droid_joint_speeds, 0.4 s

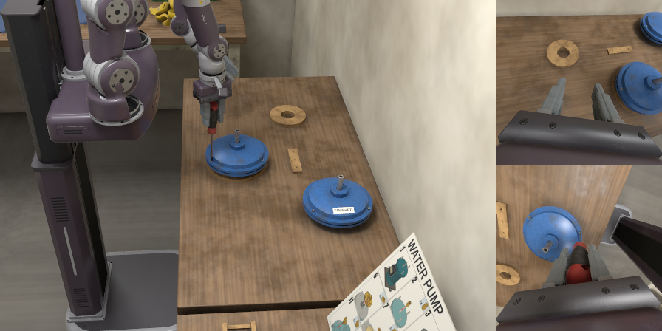R joints -30 4 45 112 1 20 -86, 297 -47 197, -1 0 -100, -90 -43 1, 33. L joints 36 13 60 115 130 51 -9, 368 250 170, 68 -24 -69, -34 -94 0, 48. Torso joints 806. Base. Camera 261 -1403 1080, 8 79 -61, 100 -9 2

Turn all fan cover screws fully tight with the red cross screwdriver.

[-0.01, 0.01, 0.00, -0.01, -0.03, 0.00, -0.32, 0.75, 0.00, 0.00, 0.00, 0.00, 0.00, 0.00, 0.00, 0.49, 0.000, 0.000, 0.000, 0.000]
